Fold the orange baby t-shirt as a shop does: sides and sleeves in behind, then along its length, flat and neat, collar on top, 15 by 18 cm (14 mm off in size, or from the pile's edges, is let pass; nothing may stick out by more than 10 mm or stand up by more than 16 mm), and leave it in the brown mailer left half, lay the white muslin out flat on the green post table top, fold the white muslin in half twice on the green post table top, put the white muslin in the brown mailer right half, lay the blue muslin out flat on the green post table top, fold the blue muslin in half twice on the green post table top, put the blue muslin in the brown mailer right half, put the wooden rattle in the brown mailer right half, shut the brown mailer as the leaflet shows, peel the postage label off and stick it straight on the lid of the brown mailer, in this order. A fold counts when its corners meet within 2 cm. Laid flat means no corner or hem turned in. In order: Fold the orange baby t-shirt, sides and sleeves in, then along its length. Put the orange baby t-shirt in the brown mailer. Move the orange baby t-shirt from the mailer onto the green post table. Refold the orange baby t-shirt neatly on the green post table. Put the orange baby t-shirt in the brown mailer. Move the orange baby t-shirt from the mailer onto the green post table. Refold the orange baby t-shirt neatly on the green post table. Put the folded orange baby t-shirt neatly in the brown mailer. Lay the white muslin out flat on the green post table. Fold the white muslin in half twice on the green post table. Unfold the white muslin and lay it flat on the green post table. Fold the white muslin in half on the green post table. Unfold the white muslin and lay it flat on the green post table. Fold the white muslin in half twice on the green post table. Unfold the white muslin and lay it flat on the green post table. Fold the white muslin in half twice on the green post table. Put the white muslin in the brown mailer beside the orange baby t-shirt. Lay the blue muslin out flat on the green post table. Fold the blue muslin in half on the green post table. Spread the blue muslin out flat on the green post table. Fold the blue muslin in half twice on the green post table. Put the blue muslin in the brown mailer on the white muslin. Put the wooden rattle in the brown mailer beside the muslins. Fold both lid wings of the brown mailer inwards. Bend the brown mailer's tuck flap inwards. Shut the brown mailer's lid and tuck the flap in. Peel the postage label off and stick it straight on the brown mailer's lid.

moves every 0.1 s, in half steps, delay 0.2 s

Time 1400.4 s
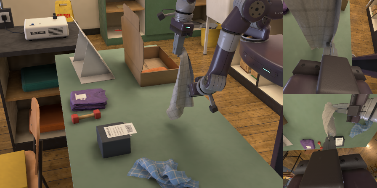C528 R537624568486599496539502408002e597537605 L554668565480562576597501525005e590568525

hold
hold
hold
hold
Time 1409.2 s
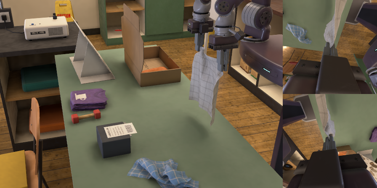C528 R563632596499600500404499473002e612531619 L577631543502599486597501525005e626529541

hold
hold
hold
hold
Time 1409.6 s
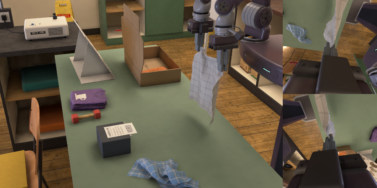C528 R563632596499600500404499473002e612531619 L577631543502599486597501525005e626529541

hold
hold
hold
L504498499500500498500
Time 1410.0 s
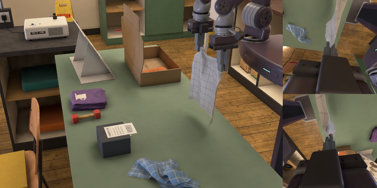C528 R563632596499600500404499473002e612531619 L577631543502599486597502525005e626529541

hold
hold
hold
hold
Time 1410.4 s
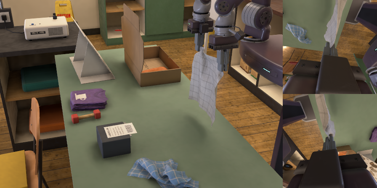C528 R563632596499600500404499473002e612531619 L577631543503599486597501525005e626529541

hold
hold
hold
hold
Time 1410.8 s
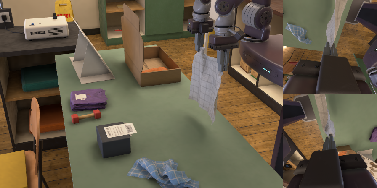C528 R563632596499600500404499473002e612531619 L577631543503599486597501525005e626529541

hold
hold
hold
hold
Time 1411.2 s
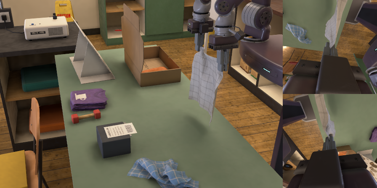C528 R563632596499600500404499473002e612531619 L577631543503599486597501525005e626529541

hold
hold
hold
R511506504 L510506500
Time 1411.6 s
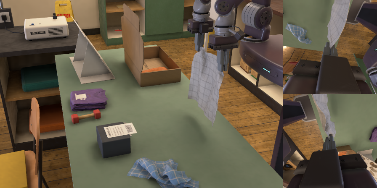C528 R563632596499600500404499473002e612531619 L577631543503599486597501525005e626529541

R520514508e500494500 L518514501e502502500
R520522508e493494497 L518522501e498504502
R514530508e485504495 L512530500e486508503
R498540502e469514488 L497542496e468514504
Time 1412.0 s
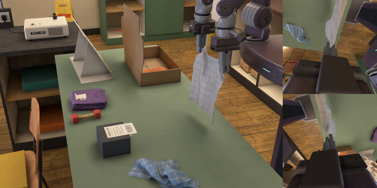C528 R566635598499600500404499473002e611530618 L579635543503599486597501525005e626530541

R483548497 L482550493e454522505
R470548493 L472548491e450526503
R468544492 L470544489e451528501
R466540490 L466540490e453530499
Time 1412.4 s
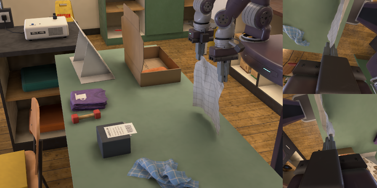C528 R562645597500600500404500473002e602534615 L576645541503599486597500525005e616534542

R463538489 L461536489e455530498
R461536487 L461534489e455532496
R459534487 L459536489e457532496
R459536487 L459536489e457534496
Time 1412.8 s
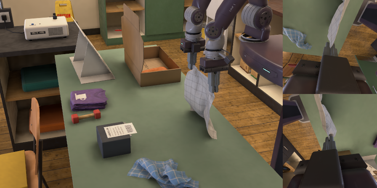C528 R554655595500600500404500473002e592541611 L567654539503599486597500525005e606541542

R459536489 L461536489
R461536489 L461538489
R461536489 L463538489
R461538489499500504500 L464538491501500504500
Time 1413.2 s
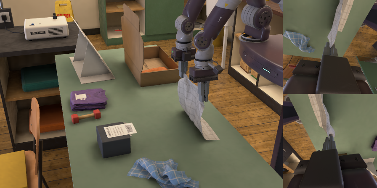C528 R544663592500600500404500473002e582549607 L558663537503599486597500525005e596550541

R463538489 L462538491
R463538489 L463538489
R463538489 L463538489498500502500
R463538489 L462538491
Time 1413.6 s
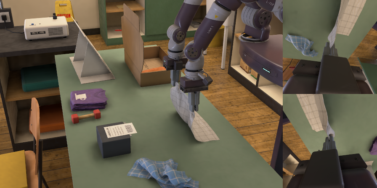C528 R535672590499600500404499473002e574558605 L549672534503599486597501525005e589559540

R461538489 L464538491
R461538489499502504500 L463538489499500504500
R463538489 L461538489
R463536489 L462538491
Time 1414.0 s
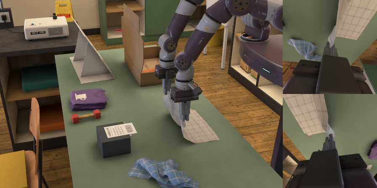C528 R527682588498600500404498474002e567569603 L540681532502599486597502526005e582570539

R461536489 L464538491
R461538489499500504500 L463538489501500504500
R461536489 L461536489
R461536489 L461536489
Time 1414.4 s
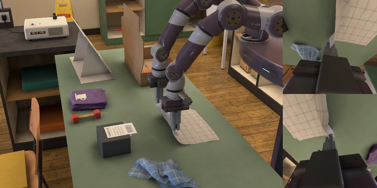C528 R518690585497600500404497474002e562580601 L531690530501599486597503526005e577581537

R459534489499500504500 L462536491499502504500
R464532491 L464532491
R468528492 L468526490499500504500
R472520493 L474522493
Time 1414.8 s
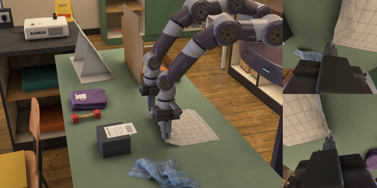C528 R509699583496600499404496474002e558592601 L522698527499599485597504525005e574595536

R480514494499500504500 L481516495
R491506496 L491506498
hold
hold
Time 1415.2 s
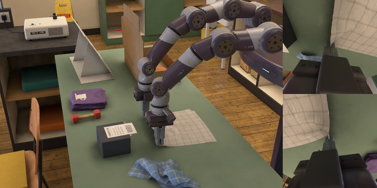C528 R504703582495600499404495474002e557599600 L518702526498599485597505525005e574603536

hold
hold
hold
L502498500
hold
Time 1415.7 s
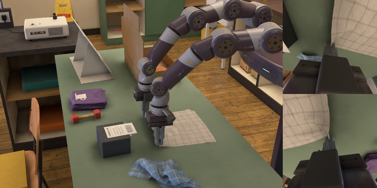C528 R504703581494600499404494474002e557599600 L518702526498599485597506525005e574603536

hold
hold
hold
hold
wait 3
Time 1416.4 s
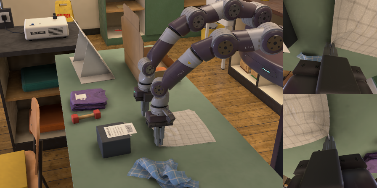C528 R504703582494600499404494474002e557599600 L518702526498599485597506525005e574603536

hold
hold
hold
hold
